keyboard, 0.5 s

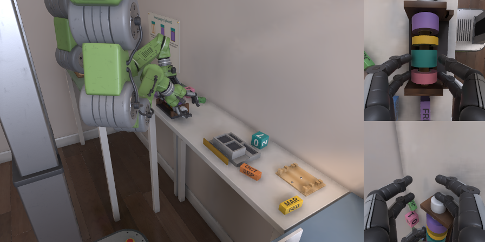R 43 526 1047, 62 70 35, -61 71 -36, 40, tips 18 -28 146, 18 28 147, -18 28 147, -18 -28 147. L -52 531 1178, 17 94 -30, -87 0 -50, 46, tips 18 31 146, 18 -31 147, -18 -32 147, -18 32 147. Base. Camera 586, 0 49 87, 100 -1 0

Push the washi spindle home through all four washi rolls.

R> d6 r25 s11 middle 0 1 -1 L> f3 w1 z15 thumb 0 6 -1 index 0 -8 0 middle 0 -10 1 ring 0 10 0
